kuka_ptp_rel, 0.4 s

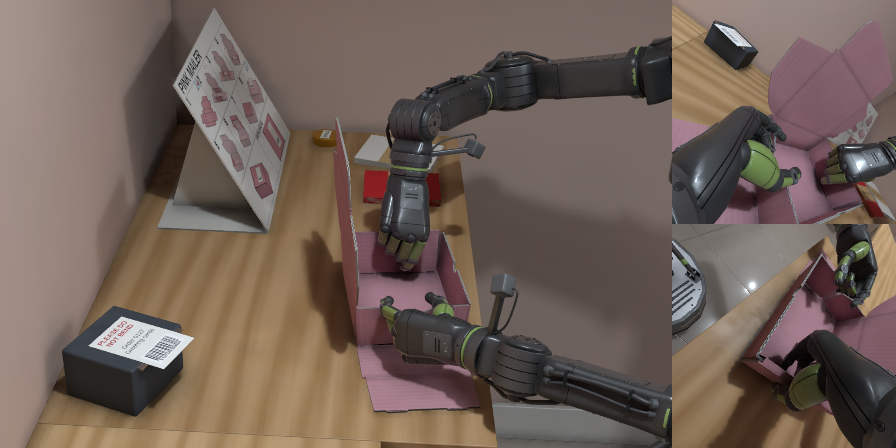R joints 72 32 -74 85 82 -74 -44, 521 -108 29, 14 -27 -95, 0 96 -27, 8, tips 15 31 123, 16 63 124, 6 43 68, -10 40 60, -21 40 54. L joints 35 47 -52 95 121 -13 18, 538 89 73, 5 -98 -18, -100 -6 3, 28, tips 15 -17 125, 15 -77 125, 6 -43 74, -10 -41 66, -22 -39 59. Torso joints 351. Base. Camera 748 1318 872, -7 -87 -48, -100 7 3

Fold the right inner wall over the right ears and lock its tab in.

R: GRIP(11.8)
R: SET_thumb({thumb_x 0.4, thumb_y -4.1, thumb_z 1.2})
R: SET_index({index_x -0.7, index_y 2.9, index_z 0.9})
R: SET_middle({middle_x 0.1, middle_y 0.2, middle_z 1.7})
R: SET_ring({ring_x 0.1, ring_y 1.1, ring_z 1.3})
R: SET_little({little_x 0.1, little_y 0.0, little_z 0.0})
L: GRIP(28.7)
